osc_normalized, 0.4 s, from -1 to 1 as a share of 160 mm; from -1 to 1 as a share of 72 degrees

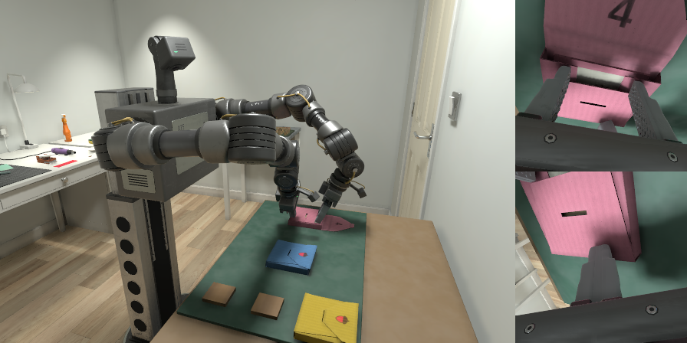R 452 82 42, -1 49 -87, 1 -87 -49, 0. L 543 112 36, -39 -1 -92, 1 -100 1, 62. Base. Camera 673 -869 521, -33 89 -32, 94 34 -1

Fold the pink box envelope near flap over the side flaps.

[0.000, 0.000, -0.007, 0.000, 0.000, 0.000, 1.00, 0.214, 0.002, 0.140, -0.001, -0.120, 0.003, 0.75, 0.000, 0.000, 0.000]
